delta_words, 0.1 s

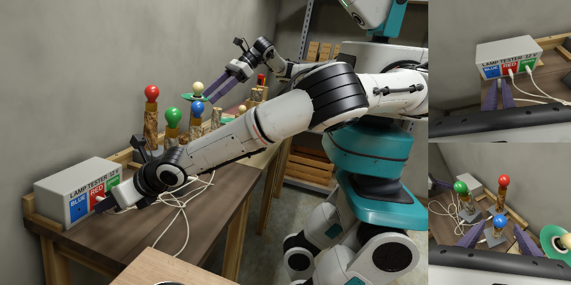R 5 220 1045, -68 71 -19, -28 0 96, 82. L -224 417 605, -68 64 36, 46 -1 89, 11. Base. Camera 1239, 4 35 94, 99 -10 0

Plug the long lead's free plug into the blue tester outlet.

R right 0 tipaway 0 L left 17 down 9 near 9 ccw 4 close 11 B500500500
